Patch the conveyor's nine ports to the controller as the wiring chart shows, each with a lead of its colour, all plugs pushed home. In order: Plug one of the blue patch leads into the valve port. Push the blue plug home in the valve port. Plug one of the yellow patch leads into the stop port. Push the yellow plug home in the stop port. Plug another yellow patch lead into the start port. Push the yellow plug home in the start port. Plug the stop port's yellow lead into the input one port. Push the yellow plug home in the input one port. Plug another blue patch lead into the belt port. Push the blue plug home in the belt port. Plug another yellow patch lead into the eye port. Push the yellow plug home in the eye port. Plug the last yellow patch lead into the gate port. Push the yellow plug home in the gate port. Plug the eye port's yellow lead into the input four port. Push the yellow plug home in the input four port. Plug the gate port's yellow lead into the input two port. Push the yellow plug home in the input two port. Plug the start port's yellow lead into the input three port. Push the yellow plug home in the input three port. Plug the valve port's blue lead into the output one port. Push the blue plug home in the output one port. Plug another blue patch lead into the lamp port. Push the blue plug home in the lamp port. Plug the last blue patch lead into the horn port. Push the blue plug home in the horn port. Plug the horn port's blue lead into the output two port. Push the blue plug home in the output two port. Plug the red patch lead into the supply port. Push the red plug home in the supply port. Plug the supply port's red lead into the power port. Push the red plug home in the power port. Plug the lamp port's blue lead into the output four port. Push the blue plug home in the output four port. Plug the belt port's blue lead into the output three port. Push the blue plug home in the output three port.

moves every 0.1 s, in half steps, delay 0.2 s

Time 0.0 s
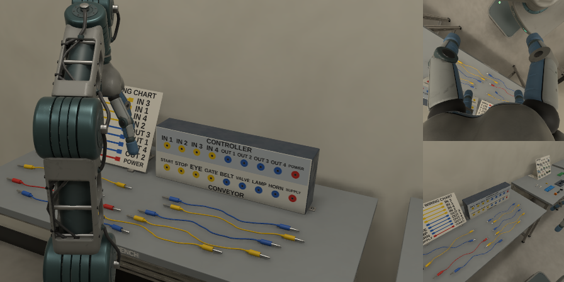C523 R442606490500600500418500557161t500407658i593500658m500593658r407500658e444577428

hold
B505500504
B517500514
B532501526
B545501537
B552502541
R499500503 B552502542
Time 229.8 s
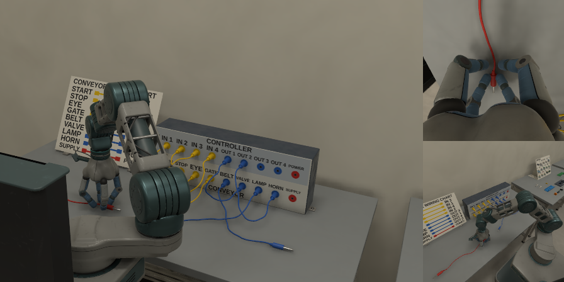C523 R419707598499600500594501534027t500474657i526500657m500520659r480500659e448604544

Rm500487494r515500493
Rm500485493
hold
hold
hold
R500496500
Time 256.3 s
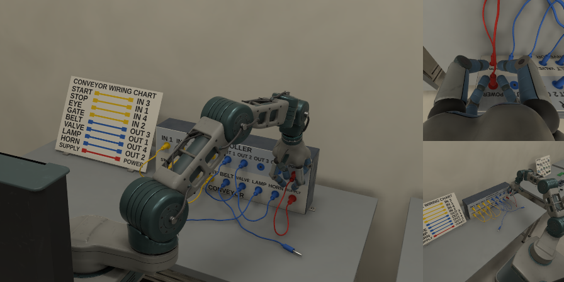C523 R566677589512596527465479591034t500473657i526500657m500526658r473500657e510605519

R498500496m500499500r501500501
R497500493m500499500
Rr501500500
R500500500
R502502504
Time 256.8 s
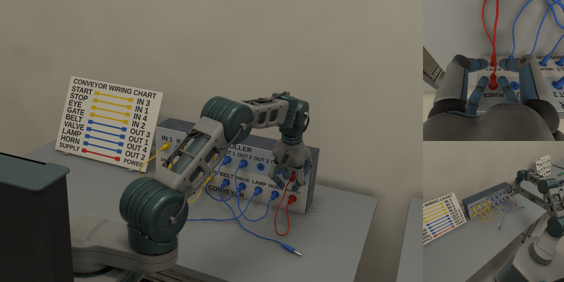C523 R566677588512596526465479591038t500472658i529500658m500528657r471500658e510605519

hold
hold
R499500503t500503500i497500500m500498500r502500500
Rt500513500i488500500m500488500r512500500
R501502502499498498500i488500500m500488500r512500500
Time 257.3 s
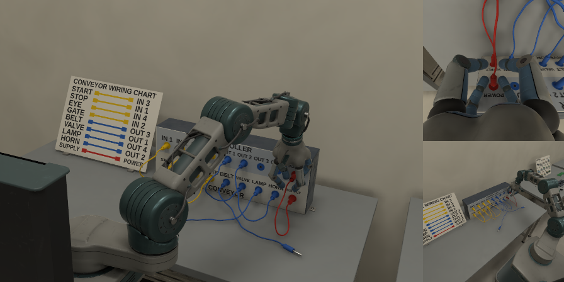C523 R566678588512596526465479591037t500472658i528500658m500528657r472500657e510605519

R501500502t500502499i497500499m500497499r504500499
R501500502500500500500t500508496i487500494m500486494r514500494
R502500504t500516492i476500487m500474486r526500486
R502500506t500523487i466500478m500464477r537500476
R504500509t500520487i467500476m500461473r540500472
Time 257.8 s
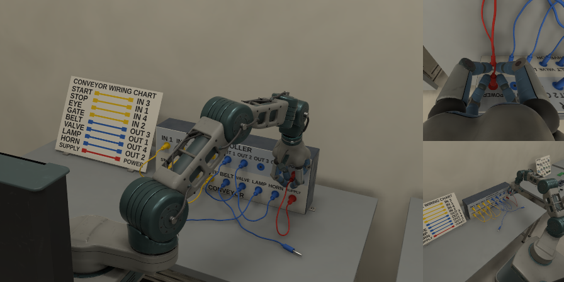C523 R566678589512596526464479591015t500486655i515500656m500520657r479500658e510605520

R505500513t500518488i470500478m500463474r538500474
R507500517t500517489i471500479m500464475r537500475
R507500521i472500480m500465476r536500476
R509500520t500516490i473500481m500465477r535500477
hold
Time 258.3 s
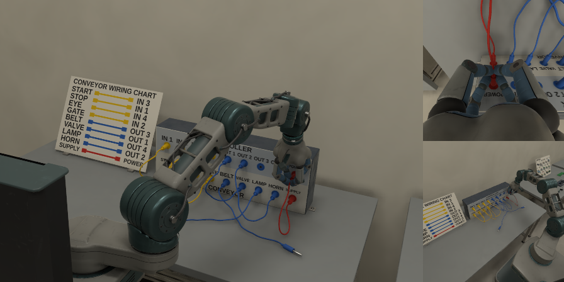C523 R567678590512596526465480591010t500490654i511500654m500519657r481500657e511606521

Ri474500482m500466478
Rt500515491r534500478
hold
R502500510
R504500514
R505500517
hold
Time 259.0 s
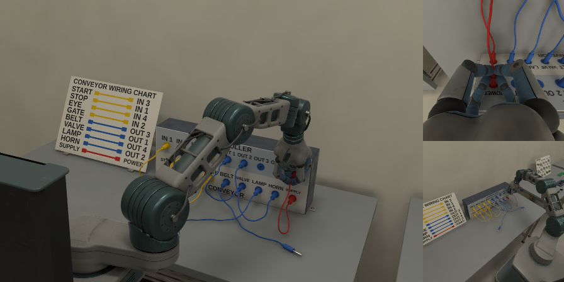C523 R567678591512596526465479591010t500490654i512500654m500519657r481500657e511606522

hold
R501500508i475500483m500467479r533500479
R497498497t500508495i483500489m500476486r525500485
R488490477t500494500i501500498m500493495r507500495
R479478455t500485504i513500503m500506500r495500500
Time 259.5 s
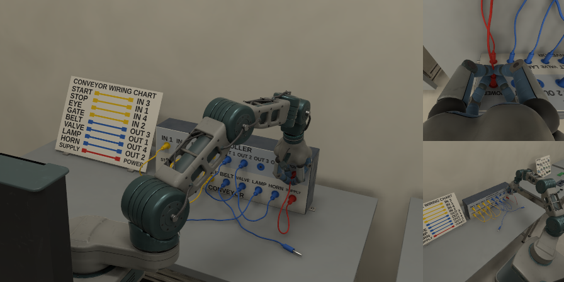C523 R567678592512596526465479591010t500490654i512500654m500519657r481500657e512606522

R468458429t500483504i515500503m500509500r495500499
R462446419500498500500t500487503i515500503m500510502e459458424
R458458435498486501500t500496500i506500501m500505501
R450476458494472502500m500501501
R430498484493458503500t500502500i498500500
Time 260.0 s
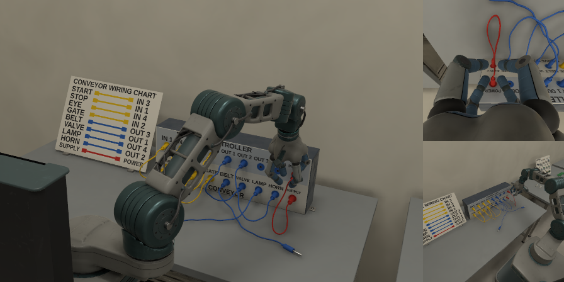C523 R560669578513595527463479591035t500472658i527500657m500526657r474500657e505598510

R409516501491446504500
R395526507490438502500i499500500
R386530509487434501500
R382532508489432500500
R380532509488430498500e463498509
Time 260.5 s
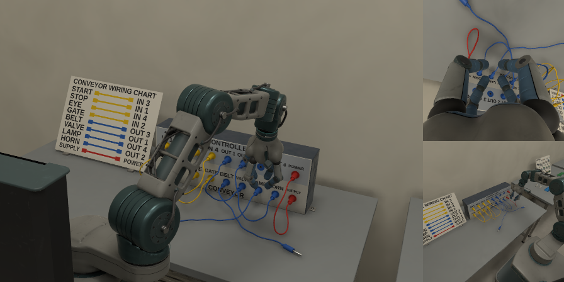C523 R538671575500597523427485566034t500474658i526500657m500526658r473500657e497593504

R380532509490430498500e461502514
R379530507490432496500e457496516
R380530509491432495500e453498518
R380532509491432493500
R379532507492432492500
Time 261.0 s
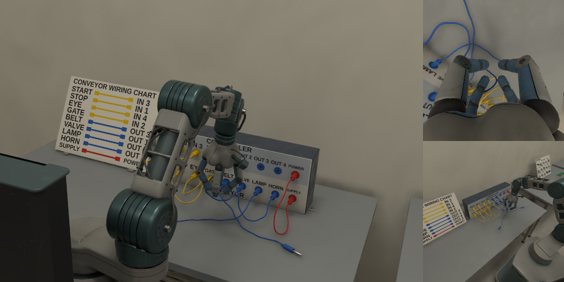C523 R506680577493599511401491511034t500474658i526500657m500526658r473500657e486592507

R380532509494432492500
R388528508496436491500
R398526506497442493500
R414522506497450493500
R430518503500460494500
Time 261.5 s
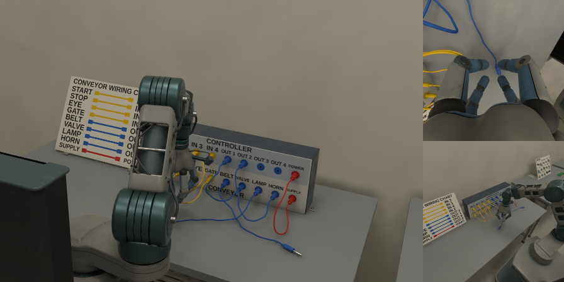C523 R475688579497600501412498452034t500474658i526500657m500526658r473500657e473591513

R458510503501476497500
R486502502500492500500
R500500500
hold
R504504498
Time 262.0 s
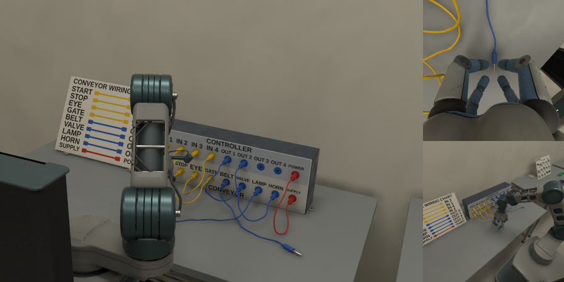C523 R463691580500600500427500432034t500474658i526500657m500526658r473500657e467591517

R521528498
R540552496
R540562496500500500500
R527556497
R513544499
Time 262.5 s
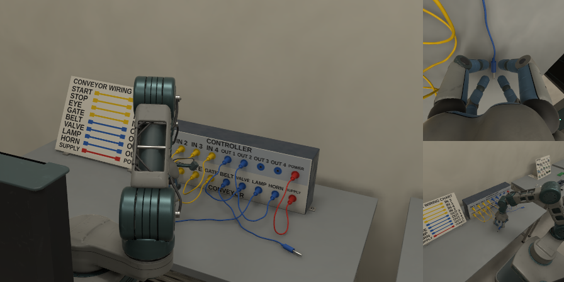C523 R469699579500600500426500432034t500474658i526500657m500526658r473500657e468593519

R504534500
R502518499
hold
R500500500
hold
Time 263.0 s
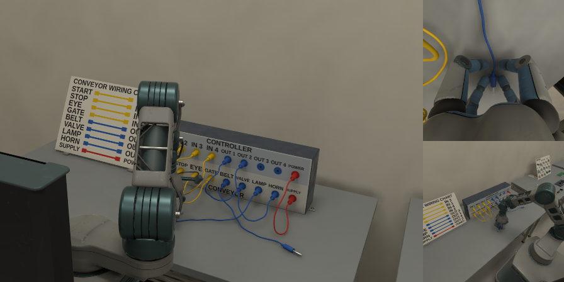C523 R471708579500600500427500432034t500474658i526500657m500526658r473500657e470597523

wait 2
Rm500493501r507500501
hold
Rm500492500r507500501
Rm500491499r508500499
Rm500490498r508500499
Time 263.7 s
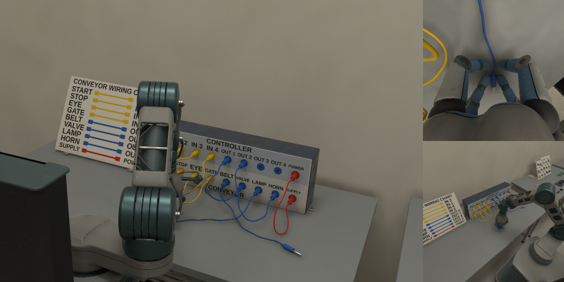C523 R471708579500600500427500432030t500474658i526500657m500522659r478500658e470597523

Rm500489496r509500498
Rm500486494r511500497
Rm500485493r514500494
Rr515500493
hold
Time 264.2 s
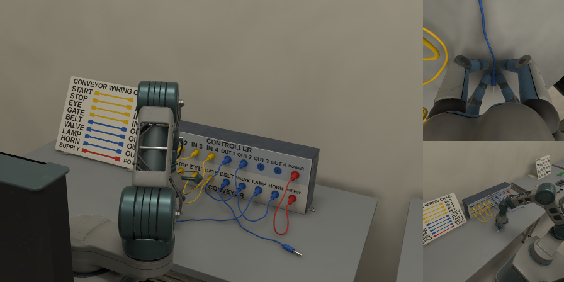C523 R471707579500600500427500432026t500474658i526500657m500519660r480500660e470597523

hold
R502496499
R502490499e498500490
R500476500
R497464499
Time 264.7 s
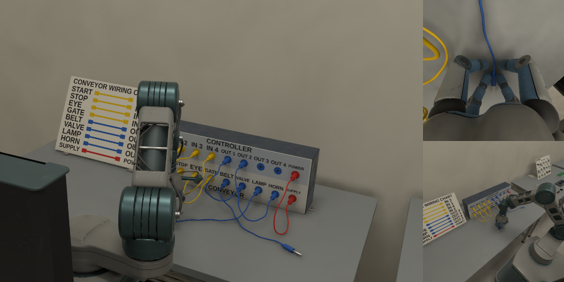C523 R471707579500600500427500432026t500474658i526500657m500519659r481500660e470597523

R498454501
R500452500
R500468500
hold
hold
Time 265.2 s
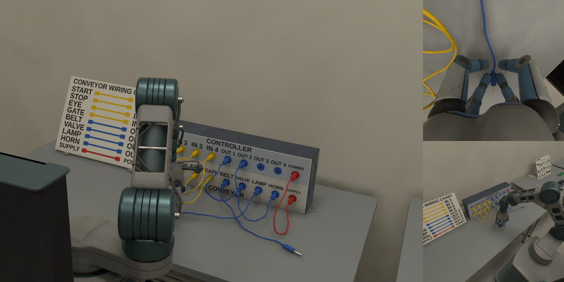C523 R471697579500600500427500432026t500474658i526500657m500519659r481500660e470593518

hold
hold
R533494482
R566490461
R592484446e526492452
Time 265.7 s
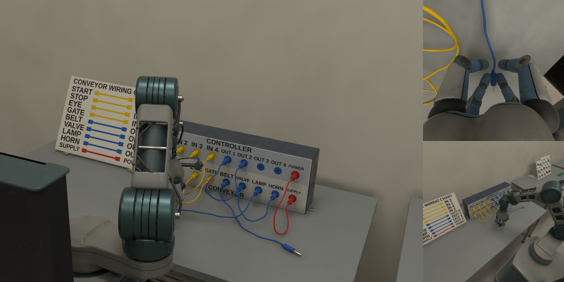C523 R471696579500600500427500432026t500474658i526500657m500519659r481500660e470593518

R597480446500502500500
R584480456500514500500
R567482469498528501500
R560480477497544499500
R561476479499556498500
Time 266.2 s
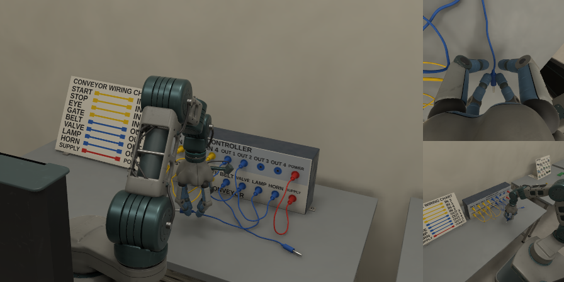C523 R494692566500600500422500437026t500474658i526500657m500519659r481500660e476590507

R567470478499566498500
R575464483500572500500
R580460494500576500500e529506497
R581460507500578500500e534514509
R577460522500578500500e535520520
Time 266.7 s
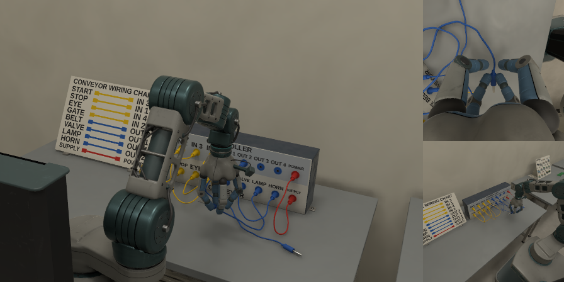C523 R512684561500600500401500489026t500474658i526500657m500519659r481500660e482589503

R574462536499576498500e540520533
R571462544499578498500
R565464551500578500500
R560466551500574500500
R557470548499568498500
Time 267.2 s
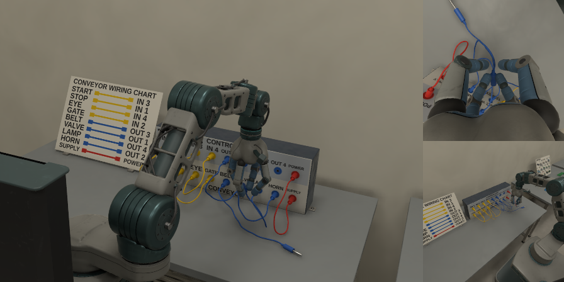C523 R532673569500600500418500558026t500474658i526500657m500518659r481500660e491593509

R547482545499560498500
R537496541500550500500
R530512540502534499500
R525524544502520499500
R519530544
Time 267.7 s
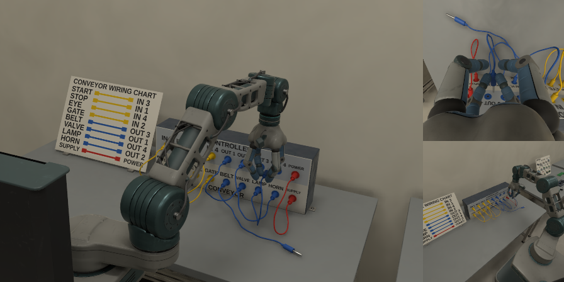C523 R545668581499600499461500592026t500474658i526500657m500518659r481500660e501598522

R516528539499502498500e512534538
R511516521e505524522
Re500508506
R500498500502500499500
hold
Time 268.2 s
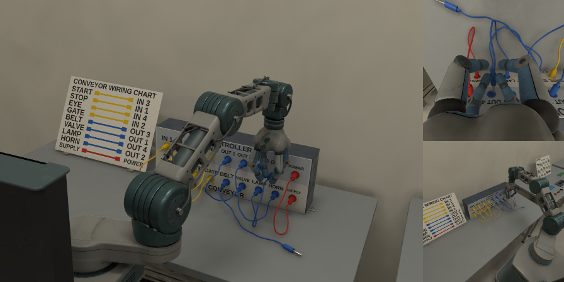C523 R549674590500600499466501594026t500474658i526500657m500518659r481500660e506606532

hold
R506504500
R511508500500502500500
R511508506
R506504510
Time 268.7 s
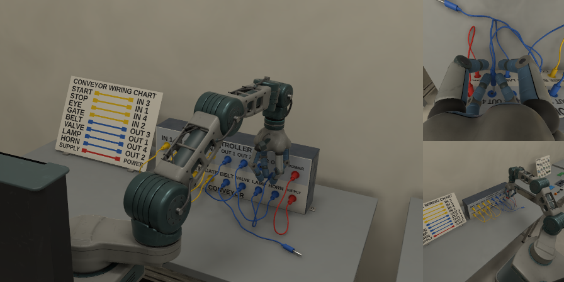C523 R550675590500600500467500594026t500474658i526500657m500518659r481500660e506606532

R505500513
R507500510
R505500511
R504500509
R504498509
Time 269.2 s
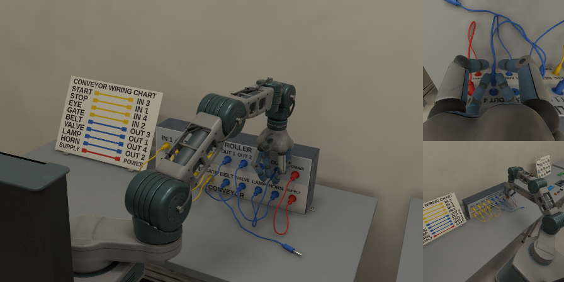C523 R552675592500600500467500594026t500474658i526500657m500518659r481500660e507608535

R505500511
R505500513
R506500515
hold
R500500506
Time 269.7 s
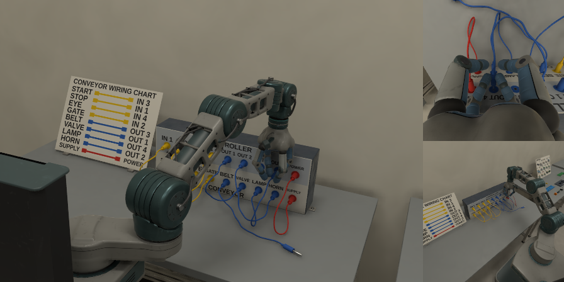C523 R553675595500600500467500595026t500474658i526500657m500518659r481500660e508609538

hold
hold
R501500502m500498498r503500498
R500500500504500498500m500499499r501500499
R498508494516500491500t500499500i501500500m500501500r499500500
R496514491529498486500t500496500i504500500m500502500r497500500
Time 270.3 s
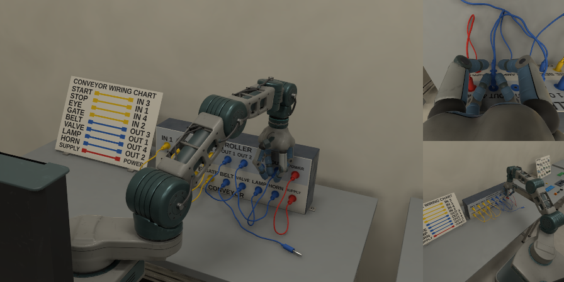C523 R553675595500600500467500595026t500474658i526500657m500519659r480500660e509610539

R496514491537498484500t500495500i506500500m500505500r495500500
R498514496535498485500t500499500i501500500
R498506501522498491500i498500500
hold
Rt500501500m500506499r494500499
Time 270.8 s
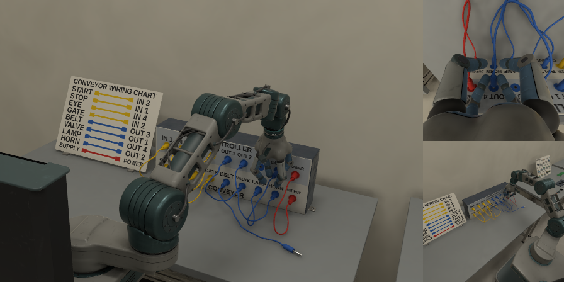C523 R553678595511597522465483592035t500470658i531500657m500524659r476500660e504604523

Rm500506499
R499498498502500499500m500504499r497500499
Rm500501499r500500499
Rt500512500i488500500m500486499r515500499
R499498498m500487499r514500499
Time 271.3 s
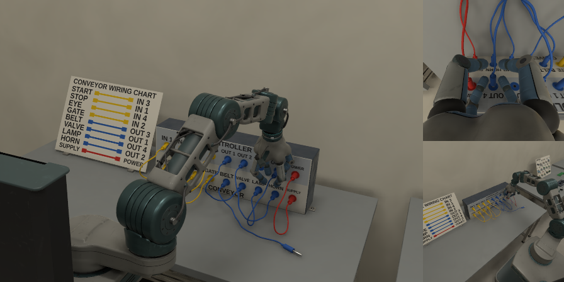C523 R553678595513596526465480591039t500472658i528500657m500529658r470500659e503603520

Ri492500500m500491500r509500500
Rt500508497i489500495m500487495r513500494
R500500500t500515492i476500487m500474486r528500485
Rt500519489i470500481m500466479r535500478
R501498502t500512493i478500486m500472483r530500482
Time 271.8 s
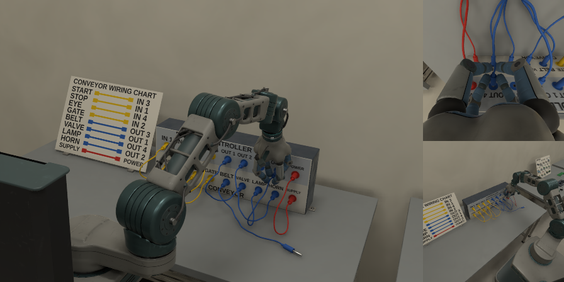C523 R553678595513595527465479591017t500485657i517500657m500521659r479500659e503603520

R503498507t500510494i481500488m500474485r528500484
R505500511
R506500515t500509495i481500489
R507500517
R508498518
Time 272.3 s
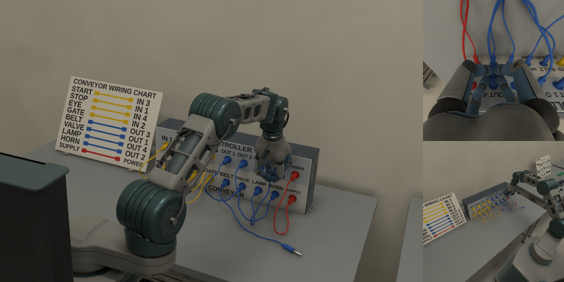C523 R553677595512596526465480591011t500489655i512500655m500519658r480500658e503603521

R508498518
hold
hold
hold
R505498511
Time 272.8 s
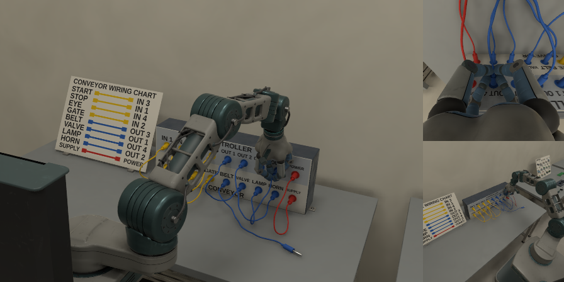C523 R554677597512596526465480591011t500489655i513500655m500519658r480500658e504604523

R506498515
R507498517
R507498517e503512507
Rm500475486r527500485
hold
hold
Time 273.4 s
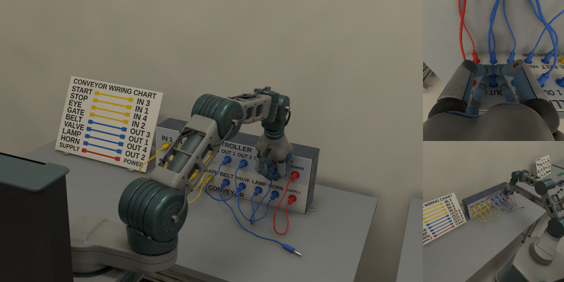C523 R554677598512596526465480591011t500489655i513500655m500519658r481500658e505605524

R502500506t500507496i484500491m500478488r524500487
R498498496t500498499i495500496m500489493r512500493
R490490476t500488502i509500501m500502498r498500498
R478476453t500485503i513500502m500507500r494500499
R467456427t500487503i514500502m500508500r495500499
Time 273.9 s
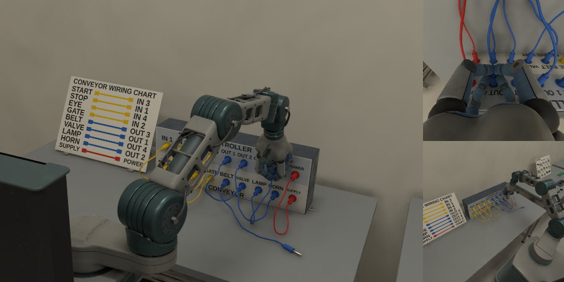C523 R554677597513595527464479591014t500487654i514500655m500520658r479500659e504605523

R465448421500502500500t500494501m500506501
R472460438499516503500t500499500i503500500m500502500r498500500
R483474455495532504500
R500498463492546506500i499500500
R513520464492558508500e495504504
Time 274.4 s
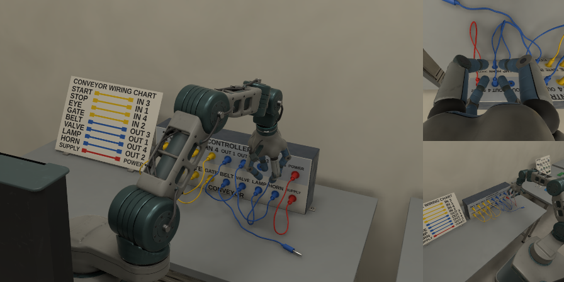C523 R547667580515596525476479595034t500473657i528500657m500527657r473500657e494594507

R520532459493568509500e504514509
R522536454493576509500e507514512
R523538451492582512500e514516513
R526540448495584513500e525520513
R528542447497584512500e526522506
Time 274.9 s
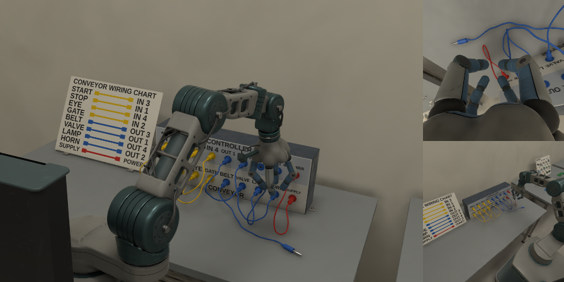C523 R551674569517598510531485594034t500473657i527500657m500526657r473500657e494595508

R527542445498584512500
R526540448501582513500
R525536451503580512500
R522532454505572511500
R520528459506562508500
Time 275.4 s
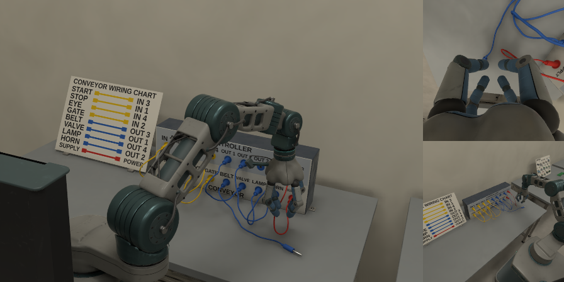C523 R557684555508600498589494545034t500473657i527500657m500526657r473500657e501601509

R516524465505552507500e518518475
R513520475504540505500
R507512486503522503500
hold
hold
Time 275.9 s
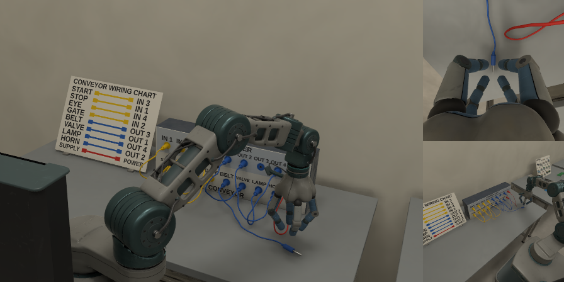C523 R562691546500600500600500498034t500473657i527500657m500526657r473500657e507605503

R500500500500500500500
R498504501
R488526514
R476552525
R476562525500498500500
R484556518
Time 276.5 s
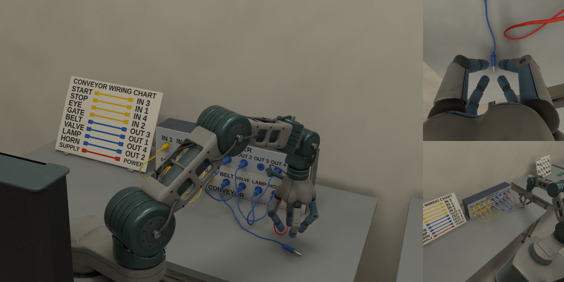C523 R561693547500600500600500497034t500473657i527500657m500526657r473500657e508605503

R492544508
R497532503
R498518501
hold
hold
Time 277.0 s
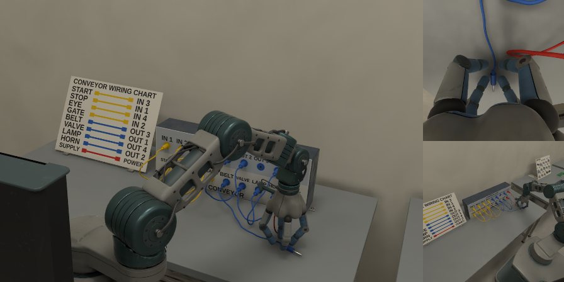C523 R557707551500600500600500497034t500473657i527500657m500526657r473500657e508610508

hold
Rm500493501r507500501
hold
Rm500493500r507500500
Rm500493499r508500499
Rm500491498r509500498
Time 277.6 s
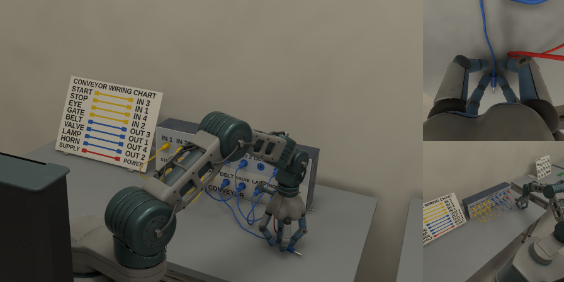C523 R557707551500600500600500497030t500473657i527500657m500522658r478500658e509610508

Rm500491499r510500498
Rm500490497r511500496
Rm500487495r514500494
Rm500485493r515500493
hold
hold
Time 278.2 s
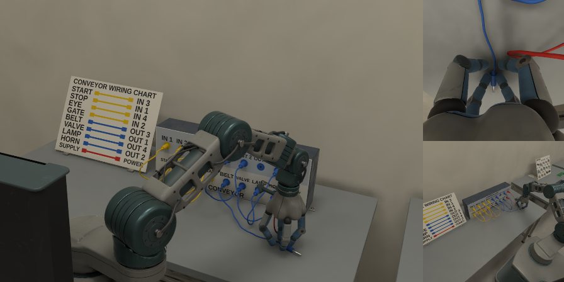C523 R557707551500600500600500497027t500473657i527500657m500519660r481500660e508610508

R500496500
R500488500
R500476500
R500464500
R500454500498500501500e491484493
R500452500e491486493
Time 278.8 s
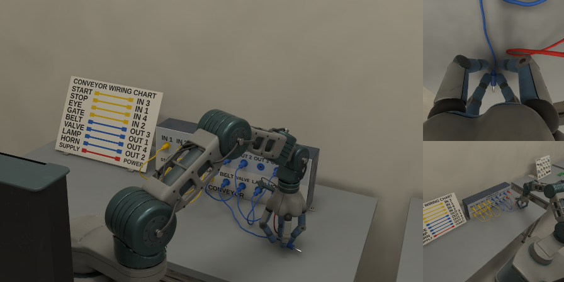C523 R557704551500600501600500497027t500473657i527500657m500519660r481500659e508609507

R500468500
R500488500
hold
hold
R464492496
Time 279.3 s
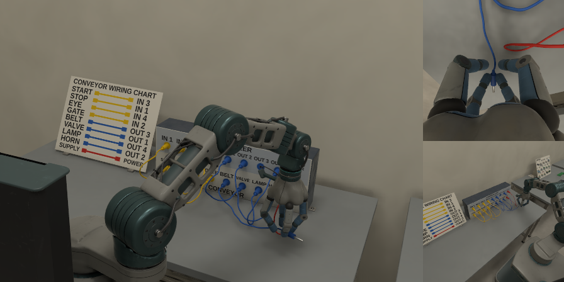C523 R557696551500600500600500498027t500473657i527500657m500519660r481500659e506606506

R426482494
R400468499
R396462507500498500500
R414466512500486500500e442470481
R437472516499472503500
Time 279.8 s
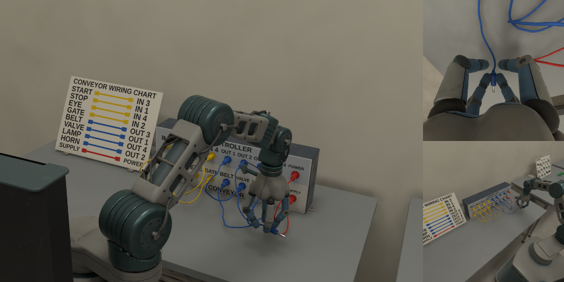C523 R541691551501600500600499498027t500473657i527500657m500519660r481500659e498599502

R453474518499458503500
R459474522499446503500
R458466524500434500500
R462460529500428500500
R482456536498426501500
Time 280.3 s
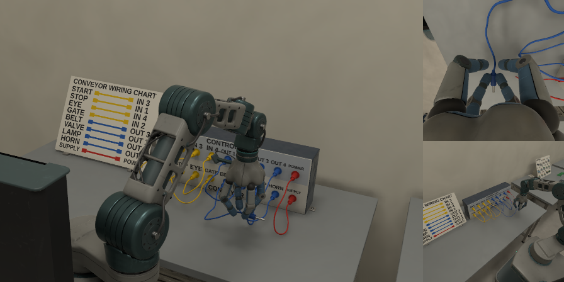C523 R526684555500600500595500532027t500473657i527500657m500519660r481500659e487593500

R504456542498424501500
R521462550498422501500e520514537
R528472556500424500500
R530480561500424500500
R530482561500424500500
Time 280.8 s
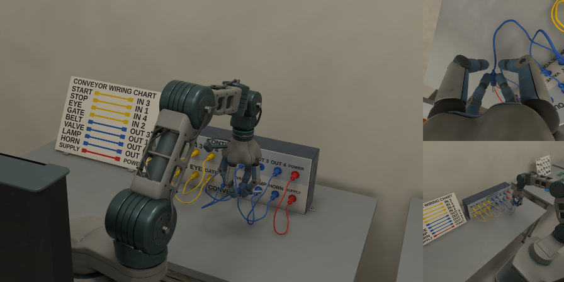C523 R525673566500600500551500586027t500473657i527500657m500519660r481500659e487592505

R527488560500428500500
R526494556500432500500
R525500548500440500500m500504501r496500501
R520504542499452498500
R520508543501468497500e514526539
